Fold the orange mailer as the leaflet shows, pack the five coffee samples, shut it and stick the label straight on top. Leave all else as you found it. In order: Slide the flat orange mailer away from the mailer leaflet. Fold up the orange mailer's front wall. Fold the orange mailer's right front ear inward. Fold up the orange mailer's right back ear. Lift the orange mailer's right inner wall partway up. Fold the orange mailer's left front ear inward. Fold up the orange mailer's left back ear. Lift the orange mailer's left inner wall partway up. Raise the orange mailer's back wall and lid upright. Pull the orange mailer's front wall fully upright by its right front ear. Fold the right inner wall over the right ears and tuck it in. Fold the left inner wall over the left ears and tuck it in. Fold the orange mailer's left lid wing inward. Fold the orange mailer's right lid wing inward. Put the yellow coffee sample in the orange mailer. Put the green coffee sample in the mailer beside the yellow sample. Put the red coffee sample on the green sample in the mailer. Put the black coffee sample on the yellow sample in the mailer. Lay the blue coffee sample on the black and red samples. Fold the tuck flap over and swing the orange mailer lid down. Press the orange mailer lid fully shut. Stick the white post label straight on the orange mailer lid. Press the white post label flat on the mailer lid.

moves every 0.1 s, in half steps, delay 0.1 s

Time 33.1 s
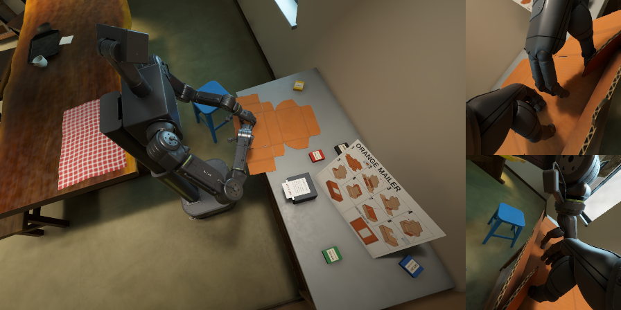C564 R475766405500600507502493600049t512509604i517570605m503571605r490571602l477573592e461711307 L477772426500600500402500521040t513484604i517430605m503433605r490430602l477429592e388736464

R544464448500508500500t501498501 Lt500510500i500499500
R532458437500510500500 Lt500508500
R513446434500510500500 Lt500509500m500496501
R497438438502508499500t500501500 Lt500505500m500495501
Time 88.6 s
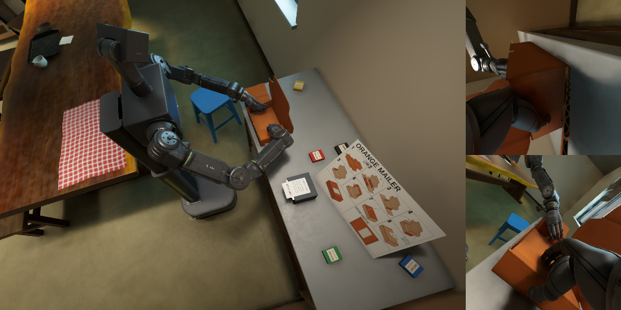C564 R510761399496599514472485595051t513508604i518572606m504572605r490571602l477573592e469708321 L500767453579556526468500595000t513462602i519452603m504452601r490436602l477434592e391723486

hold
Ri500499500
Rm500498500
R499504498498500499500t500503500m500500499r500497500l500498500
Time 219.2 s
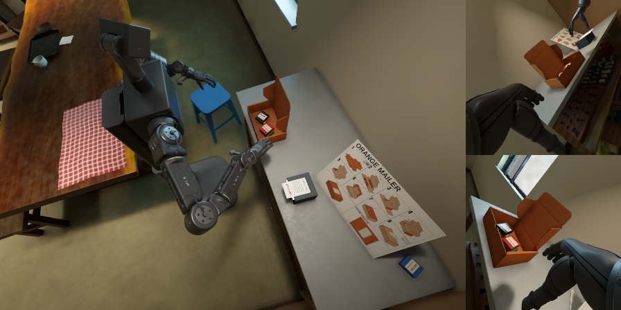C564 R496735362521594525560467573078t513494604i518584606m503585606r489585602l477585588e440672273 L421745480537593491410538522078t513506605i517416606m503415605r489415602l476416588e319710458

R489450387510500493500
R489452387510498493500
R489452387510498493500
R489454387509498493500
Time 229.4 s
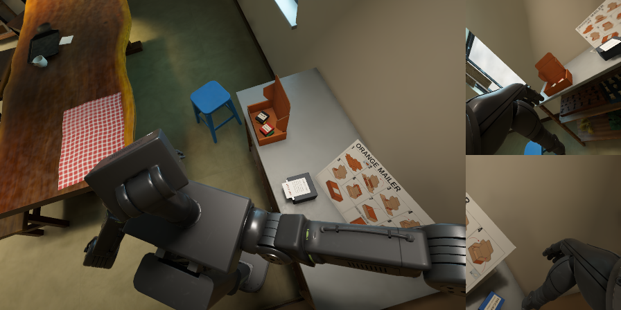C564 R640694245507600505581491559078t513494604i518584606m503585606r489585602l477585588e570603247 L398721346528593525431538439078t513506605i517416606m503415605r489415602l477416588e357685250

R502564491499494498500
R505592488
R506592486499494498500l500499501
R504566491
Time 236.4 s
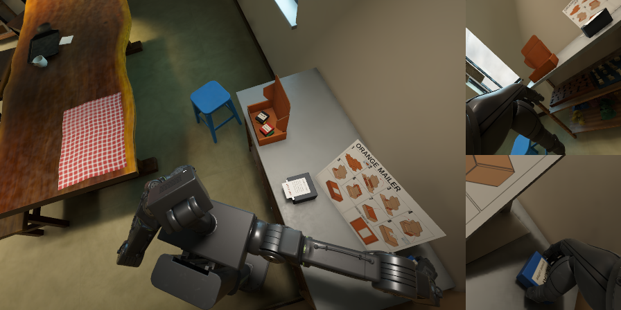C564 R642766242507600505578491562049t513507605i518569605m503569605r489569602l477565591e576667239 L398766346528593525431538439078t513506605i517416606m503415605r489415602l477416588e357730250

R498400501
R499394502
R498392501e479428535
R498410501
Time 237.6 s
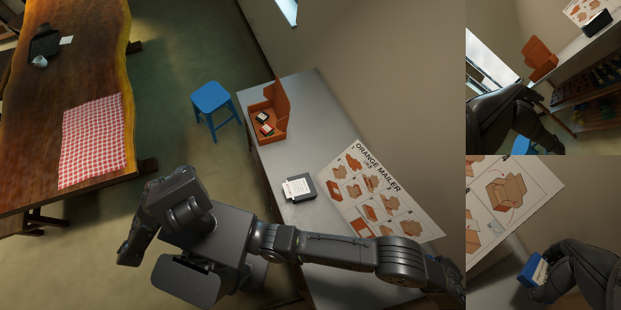C564 R642739243507600505578491562049t513507605i518569605m503569605r490569602l477565591e571650246 L398765346528593525431538439078t513506605i517416606m503415605r489415602l477416588e357729250

R498460501e500462500 L498462501e500462500
R498450501e500452500 L498450501e500454500
R498438501e497444503 L498440501e498448501
R498438501e499444502 L498442501e498448501
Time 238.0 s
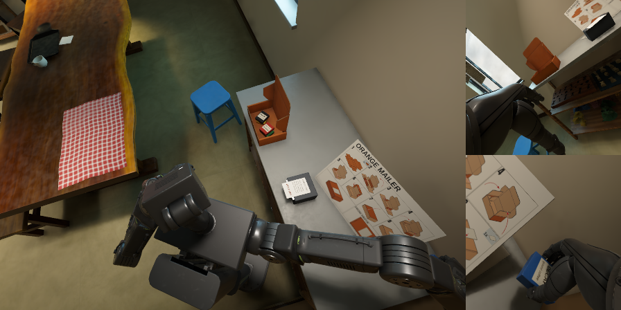C564 R642731243507600505578491562049t513507605i518569605m503569605r490569602l477565591e571642246 L398757346528593525431538439078t513506605i517416606m503415605r489415602l477416588e357722250

R498442501e499446502 L498446501e498448501
R498448501e500450500 L498450501e500450500
R498448501e500450500 L498448501e500450500
R498450501e500450500 L498452501e500450500
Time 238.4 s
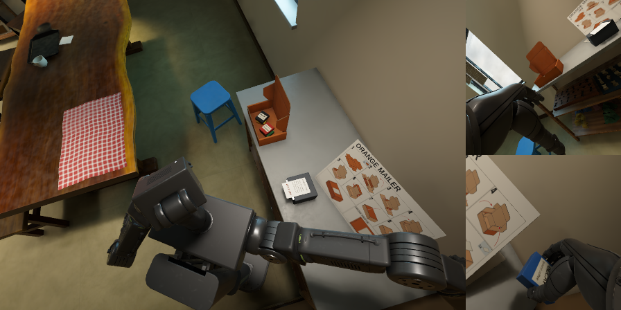C564 R642721243507600505578491562049t513507605i518569605m503569605r490569602l477565591e571633247 L398747346528593525431538438078t513506605i517416606m503415605r489415602l477416588e357713250

R498448501e500448500 L498450501e500450500
R496448501e500448500 L496450501e500450500
R496446501e500448500 L496448501e500450500
R498450501e500450500 L499452502e500450500
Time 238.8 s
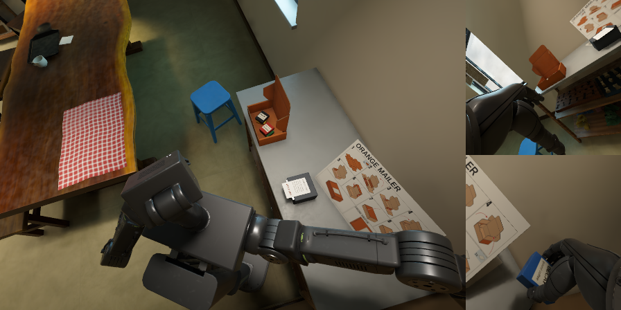C564 R642712243507600505578491562049t513507605i518569605m503569605r490569602l477565591e571624247 L398738346528593525431538439078t513506605i517416606m503415605r489415602l477416588e357704250

R498448501e500450500 L499450502e500448500
R498448501e500448500 L498450501e500448500
R498446501e500448500 L498450501e500448500
R498446501e500448500 L498450501e500448500
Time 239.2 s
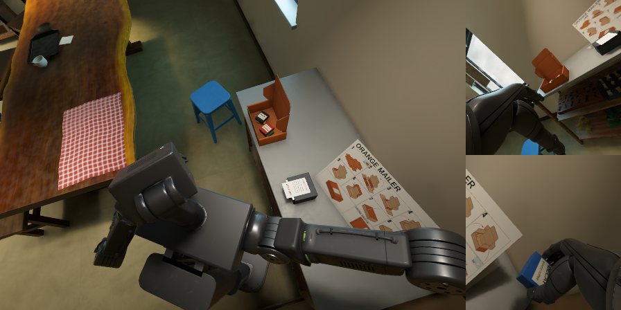C564 R642703243507600505578491562049t513507605i518569605m503569605r490569602l477565591e571615247 L398730346528593525431538439078t513506605i517416606m503415605r489415602l477416588e357695250

R498446501e500448500 L498450501e500448500
R496454501e501452498 L498456501e502450499
R496464501e503460497 L498466501e504458499
L498480501
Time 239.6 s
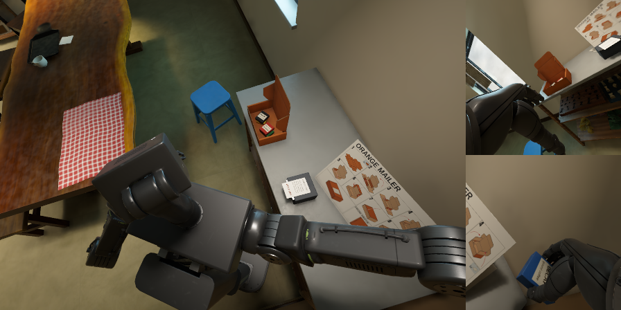C564 R642696243507600505578491562049t513507605i518569605m503569605r490569602l477565591e571606246 L398722346528593525431538439078t513506605i517416606m503415605r489415602l477416588e357686250

R498490501
hold
hold
hold
R467496530504486499500
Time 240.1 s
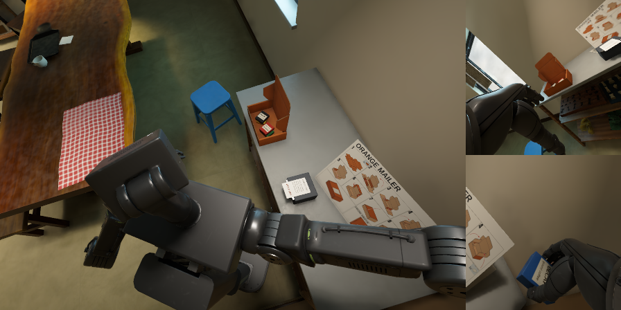C564 R642695243507600505578491562049t513507605i518569605m503569605r490569602l477565591e571605246 L398721346528593525431538439078t513506605i517416606m503415605r489415602l477416588e357685250

R436496560508474498500
R411496581512464497500
R404496587513462496500
R404496589513460496500e478466496
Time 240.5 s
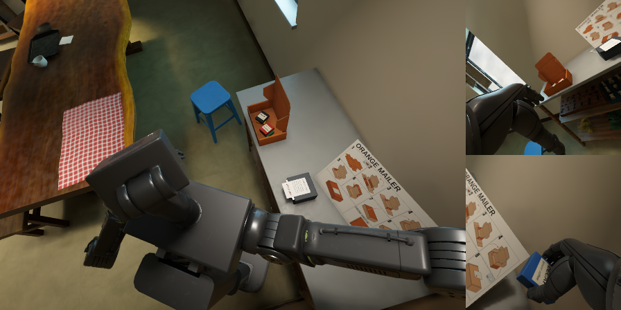C564 R629695254507599512566486574049t513507605i518569605m503569605r490569602l477565591e567599245 L398721346528593525431538438078t513506605i517416606m503415605r489415602l477416588e357685250

R404496589513460496500e481472499 L498500501
R406498589512460497500
R406500589512460499500
R406498589514460498500
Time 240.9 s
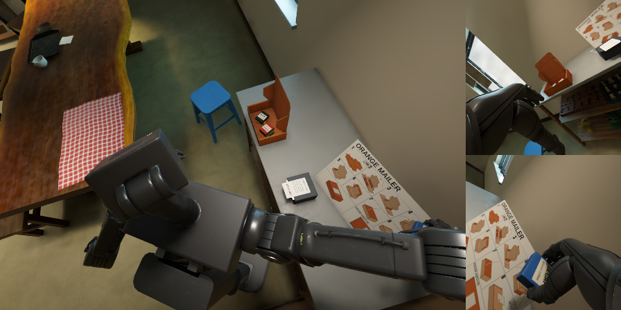C564 R614694270506598520546479586049t513507605i518569605m503569605r490569602l477565591e564594244 L398721346528593525431538438078t513506605i517416606m503415605r489415602l477416588e357685250

R404498589514460498500
R404496589513460496500e496492499
R404496589513460496500e499496502
R404498589513460496500e503500503
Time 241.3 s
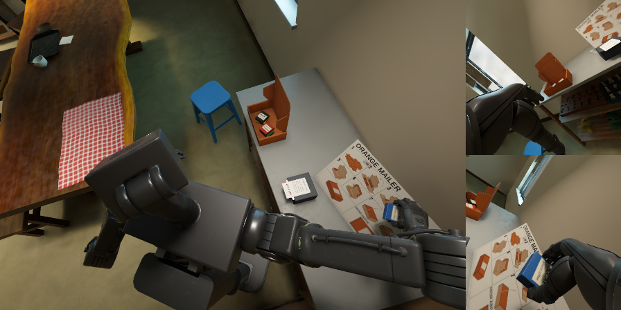C564 R597694285503596528525472593049t513507605i518569605m503569605r490569602l477565591e563593244 L398721346528593525431538439078t513506605i517416606m503415605r489415602l477416588e357685250

R406498589514460498500
R406498589514460498500
R406498589514460498500
R406498589513460496500
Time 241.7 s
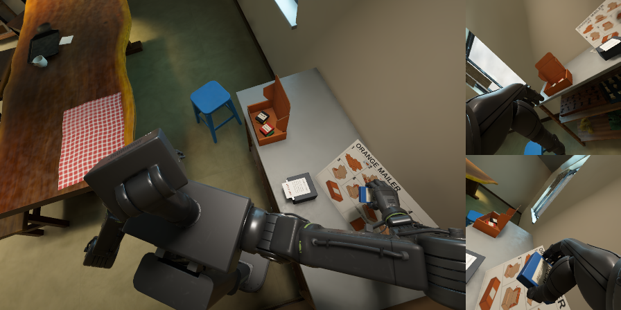C564 R581694301497593536502464593049t513507605i518569605m503569605r490569602l477565591e564594244 L398721346528593525431538438078t513506605i517416606m503415605r489415602l477416588e357685250

R406498589513462496500e519526509
R406498589513462496500
R411498583512462497500
R437498557510474497500
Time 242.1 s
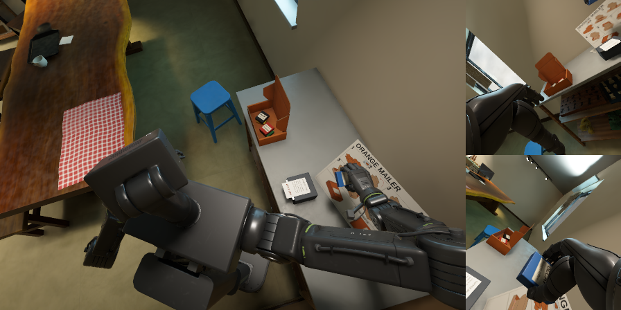C564 R565694316490591541480458589049t513507605i518569605m503569605r490569602l477565591e568599245 L398721346528593525431538438078t513506605i517416606m503415605r489415602l476416588e357685250

R466498528506486500500
Rt501523496i499488498m501491498r500497500
hold
hold
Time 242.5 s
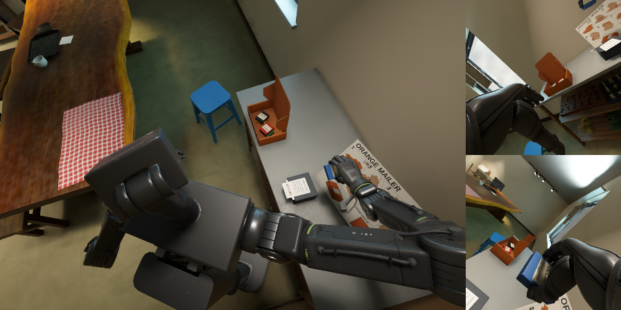C564 R561694320488590542474456586049t513507604i517569605m503569605r490569602l477565591e569602245 L398721346528593525431538438078t513506605i517416606m503415605r489415602l476416588e357685250

hold
hold
R500500500
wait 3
B500502499
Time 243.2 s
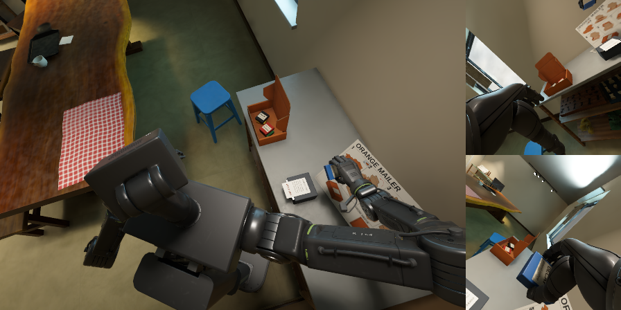C564 R561694320488590543475456586049t513507604i517569605m503568605r490569602l477565591e569602245 L398721346528593525431538438078t513506605i517416606m503415605r489415602l477416588e357685250

B502506494
B504513488
B506520481
B508527475
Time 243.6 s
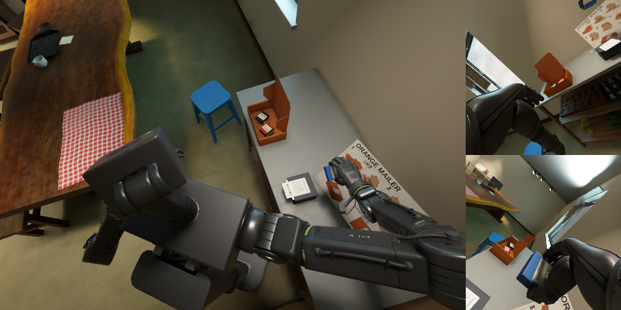C564 R559694319489590543477455587049t513507604i517569605m503568605r490569602l477565591e564602244 L397720350529593524429538441078t513506605i517416606m503415605r489415602l477416588e353685256

B511534469
B513540464
B515545458
B517550453
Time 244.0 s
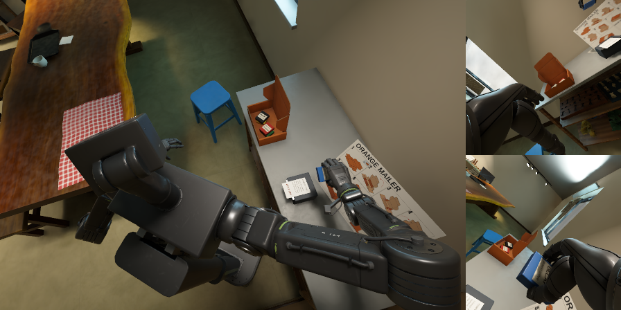C564 R551694317494590544487456589049t513507604i517569605m503568605r490569602l477565591e549602243 L393721365531593521423538449078t513506605i517416606m503415605r489415602l477416588e339685276

B519555449
B520559445
B521562442
B522564439
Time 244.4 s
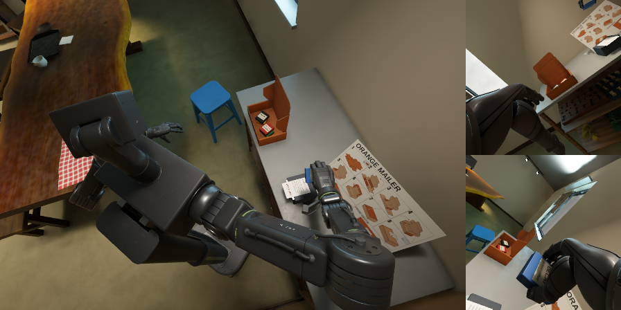C564 R539694316501590544501456590049t513507604i517569605m503568605r490569602l477565591e525602243 L391721389534593516416538462078t513506605i517416606m503415605r489415602l477416588e323685310

B523567437
R501500502498500501500 B524568436
R501500504 B525569436
B525569436
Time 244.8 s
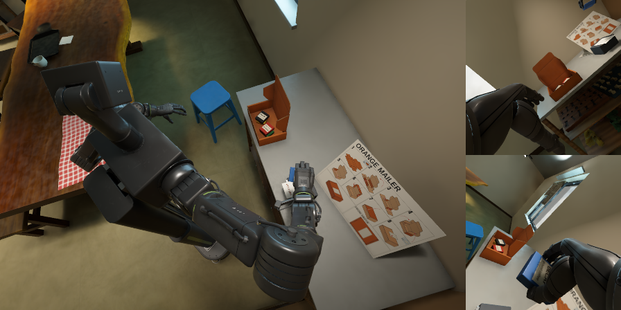C564 R524694318509590543518456588049t513507604i517569605m503568605r490569602l477565591e497602249 L393721417537593509410538478078t513506605i517416606m503415605r489415602l476416588e312685352

B524568436
B523566437
B522565439
B521562442
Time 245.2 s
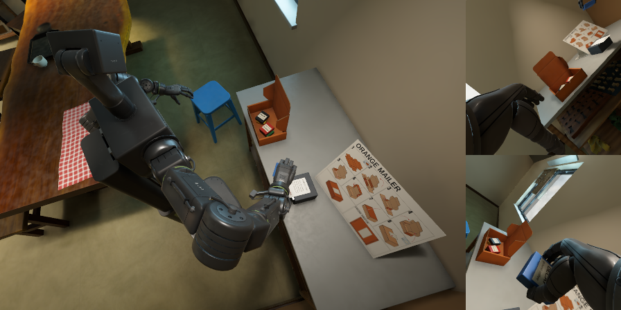C564 R511694322517590540534456583049t513507604i517569605m503568605r490569602l477565591e471602259 L400721445538593502408538495078t513506605i517416606m503415605r489415602l477416588e309685395

B520558446
B518554450
B517550454
B515544459
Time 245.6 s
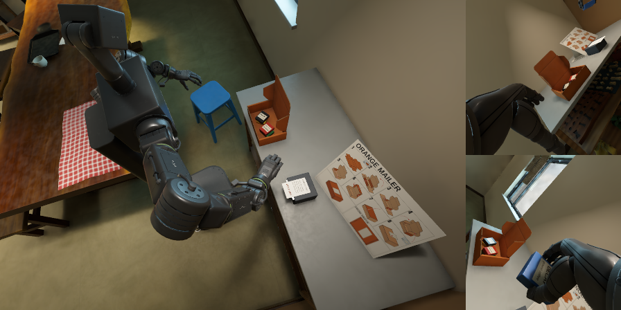C564 R501694328523590537546456577049t513507604i517569605m503568605r490569602l477565591e452602271 L410721465538593496408538510078t513506605i517416606m503415605r489415602l477416588e312685430

B513538464
B510532470
B508526476
B506520482
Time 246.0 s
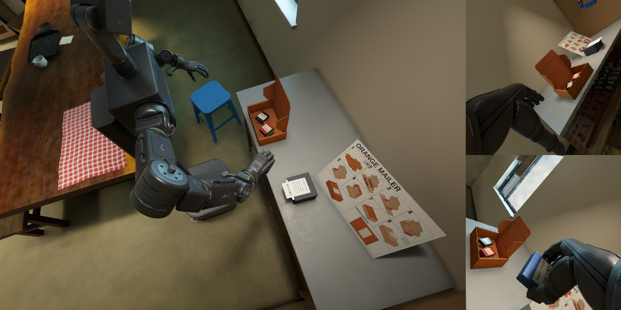C564 R496694332526590535553456572049t513507604i517569605m503568605r490569602l477565591e441602280 L418721477537593492409538518078t513506605i517416606m503415605r489415602l476416588e317685451

B504513488
hold
hold
hold
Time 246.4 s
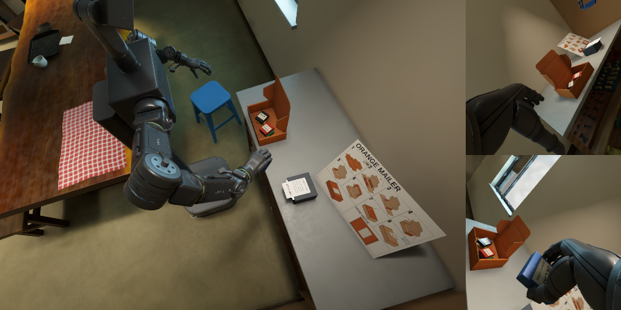C564 R494694333527590534555456571049t513507604i517569605m503568605r490569602l477565591e439602282 L419721480537593492410538520078t513506605i517416606m503415605r489415602l477416588e318685456

hold
hold
hold
hold
